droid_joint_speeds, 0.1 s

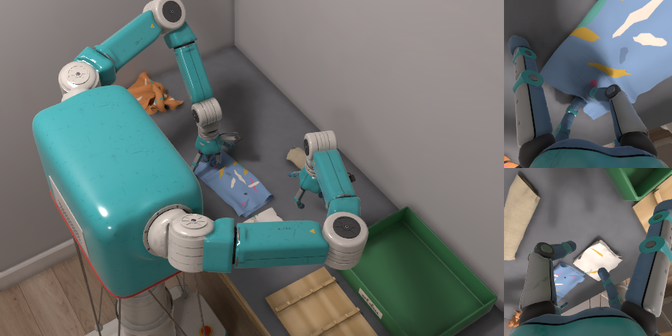R joints 76 49 -71 101 -94 86 66, 458 -175 149, -1 1 -100, -100 -1 1, 50, tips 0 -32 123, 96 0 109, 0 32 123, -95 0 110. L joints 96 42 -126 115 -105 38 17, 358 186 11, 1 -4 -100, 20 -98 4, 10, tips 0 4 120, 92 0 112, 0 -19 120, -92 0 112. Torso joints 433. Base. Camera -270 -937 1484, 37 53 -76, 83 -55 2

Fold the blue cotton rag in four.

[0.00, 0.00, 0.00, 0.00, 0.00, 0.00, 0.00, 0.60, 0.000, 0.000, 0.000, 0.000, 0.000, 0.000, 0.000, 0.000, 0.000, 0.000, 0.000, 0.000, 0.00, 0.00, 0.00, 0.00, 0.00, 0.00, 0.00, 1.00, 0.000, 0.012, 0.002, -0.025, 0.000, 0.014, 0.000, 0.000, 0.000, 0.031, 0.000, 0.012, 0.000, 0.000, 0.000, 0.00]
